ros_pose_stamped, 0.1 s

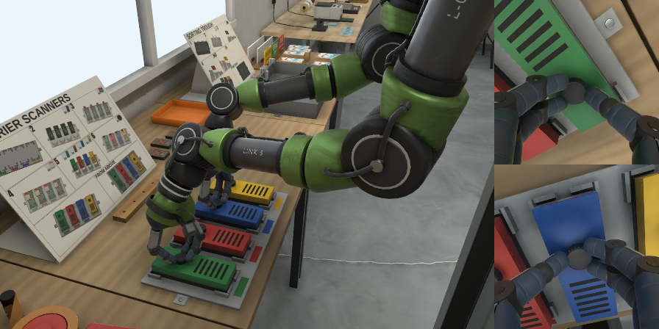R 495 -39 56, -2 -4 -100, -16 -99 4, 15, tips 0 -16 145, 12 15 146, -12 17 146. L 494 152 55, -4 -2 -100, 66 75 -4, 14, tips 0 16 145, 12 -16 147, -12 -15 146. Base. Camera 173 670 623, 28 -81 -52, -95 -32 0
right_pose: {position: {x: 0.4947, y: -0.0390, z: 0.0558}, orientation: {x: 0.997, y: -0.078, z: -0.007, w: 0.019}}
right_gripper: {position: 0.0145}
right_thumb: {thumb_x: 0.0000, thumb_y: -0.0158, thumb_z: 0.1447}
right_index: {index_x: 0.0115, index_y: 0.0150, index_z: 0.1462}
right_middle: {middle_x: -0.0115, middle_y: 0.0166, middle_z: 0.1462}
left_pose: {position: {x: 0.4944, y: 0.1518, z: 0.0550}, orientation: {x: -0.354, y: -0.935, z: 0.018, w: 0.015}}
left_gripper: {position: 0.0144}
left_thumb: {thumb_x: 0.0000, thumb_y: 0.0158, thumb_z: 0.1451}
left_index: {index_x: 0.0115, index_y: -0.0161, index_z: 0.1466}
left_middle: {middle_x: -0.0115, middle_y: -0.0152, middle_z: 0.1463}
base: {forward: 0.0000, left: 0.0000, turn_left: 0.000}

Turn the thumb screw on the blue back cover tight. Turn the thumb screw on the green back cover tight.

right_pose: {position: {x: 0.4955, y: -0.0401, z: 0.0552}, orientation: {x: 0.951, y: -0.308, z: -0.006, w: 0.014}}
right_gripper: {position: 0.0003}
right_thumb: {thumb_x: 0.0000, thumb_y: -0.0066, thumb_z: 0.1413}
right_index: {index_x: 0.0115, index_y: 0.0067, index_z: 0.1431}
right_middle: {middle_x: -0.0115, middle_y: 0.0096, middle_z: 0.1439}
left_pose: {position: {x: 0.4947, y: 0.1504, z: 0.0545}, orientation: {x: -0.561, y: -0.828, z: 0.013, w: 0.008}}
left_gripper: {position: 0.0002}
left_thumb: {thumb_x: 0.0000, thumb_y: 0.0066, thumb_z: 0.1417}
left_index: {index_x: 0.0115, index_y: -0.0065, index_z: 0.1430}
left_middle: {middle_x: -0.0115, middle_y: -0.0081, middle_z: 0.1437}
base: {forward: -0.0001, left: 0.0002, turn_left: 0.000}
